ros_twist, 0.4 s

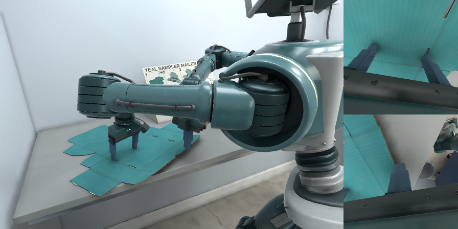R 334 13 47, 12 0 -99, -99 10 -12, 0. L 552 114 17, 22 -3 -98, 11 99 0, 90. Base. Camera -53 646 421, 54 -77 -33, -83 -56 -7

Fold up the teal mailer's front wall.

right_twist: {linear: {x: -0.019, y: 0.004, z: -0.076}, angular: {x: -0.03, y: 0.10, z: 0.15}}
right_gripper: {position: 0.000}
left_twist: {linear: {x: 0.000, y: 0.000, z: 0.000}, angular: {x: 0.00, y: 0.00, z: 0.00}}
left_gripper: {position: 0.090}
cmd_vel: {linear: {x: 0.000, y: 0.000}, angular: {z: 0.000}}
